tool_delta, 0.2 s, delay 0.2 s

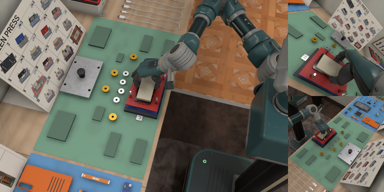R 32 986 608, -1 100 1, -97 -1 24, 51, tips 14 12 124, 24 78 125, 6 77 125, -10 43 56, -22 42 51. Base. Camera 1051, 2 87 49, 100 -2 0

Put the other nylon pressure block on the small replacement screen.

R500500500500500500513t501493500i500509500m500510500r500498504l501499501 B500500500
